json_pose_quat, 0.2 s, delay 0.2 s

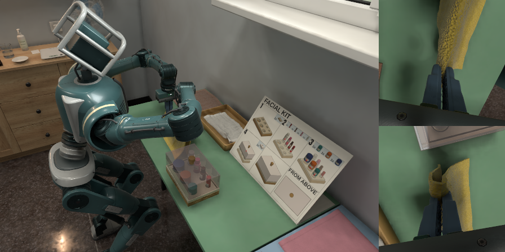R 355 -189 120, -1 1 -100, -100 -1 1, 4. L 358 -1 119, 0 1 -100, -100 0 0, 4. Base. Camera -47 -1016 823, 37 72 -59, 89 -45 1
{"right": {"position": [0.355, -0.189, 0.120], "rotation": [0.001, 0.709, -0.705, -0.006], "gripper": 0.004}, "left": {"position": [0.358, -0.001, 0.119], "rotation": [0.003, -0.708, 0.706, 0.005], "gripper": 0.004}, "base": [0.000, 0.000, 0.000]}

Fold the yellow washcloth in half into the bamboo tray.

{"right": {"position": [0.366, -0.189, 0.159], "rotation": [0.001, 0.712, -0.702, -0.006], "gripper": 0.002}, "left": {"position": [0.368, -0.001, 0.157], "rotation": [0.002, -0.708, 0.706, 0.006], "gripper": 0.003}}
